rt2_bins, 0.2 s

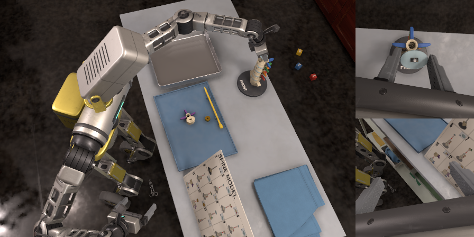R 283 -287 262, 18 78 -60, 95 3 32, 110. L 597 524 264, 42 19 -89, 41 -91 -1, 44. Base. Camera 472 -455 1477, -12 41 -91, 95 30 1

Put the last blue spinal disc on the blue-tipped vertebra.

0 128 128 128 128 128 128 0 128 128 121 128 128 128 175 128 128 128
